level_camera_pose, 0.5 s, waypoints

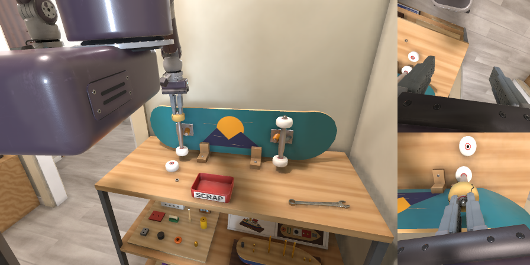R -101 270 821, 0 100 -1, -99 0 14, 14. L -399 144 618, 0 100 0, -99 0 13, 94. Base. Camera 495, -3 41 91, 100 6 0
R475568455500600499401500514014 L400536404500600500401500513094 B500500500

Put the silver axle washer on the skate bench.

R475565455500600499401500514009
